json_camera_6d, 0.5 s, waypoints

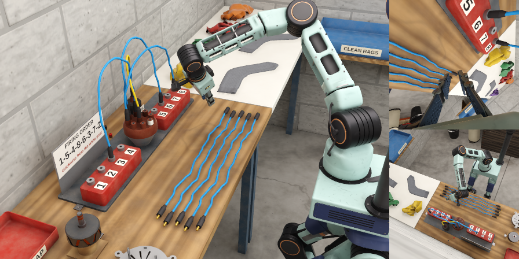R 47 -115 1581, 22 37 90, -59 -69 42, 26. Base. Camera 924, -2 -83 -56
{"arm": {"position": [0.047, -0.115, 1.581], "rotation": [-0.780, 0.622, -0.067, -0.587, -0.691, 0.421], "gripper": 0.026}, "base": [0.000, 0.000, 0.000]}

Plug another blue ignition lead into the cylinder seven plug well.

{"arm": {"position": [0.122, -0.116, 1.670], "rotation": [-0.293, 0.954, -0.058, -0.906, -0.258, 0.334], "gripper": 0.026}, "base": [0.000, 0.000, 0.000]}
